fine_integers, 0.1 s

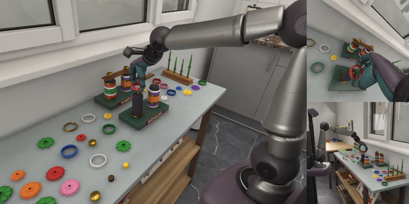R 551 158 176, 0 0 -100, 100 0 0, 49, tips 15 15 124, 21 78 126, 4 79 125, -13 74 122, -28 76 109. Base. Camera -56 505 536, 69 -49 -53, -54 -84 8
55083,15765,17572,22254,22173,-20,4854,1508,1515,12423,2094,7816,12565,375,7922,12506,-1297,7384,12171,-2798,7593,10941,0,0,0

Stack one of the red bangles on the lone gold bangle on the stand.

55153,15760,16690,22261,22163,-11,3385,1503,1918,12458,2131,7706,12553,386,7693,12455,-1300,7369,12169,-2791,7578,10941,4,-7,0
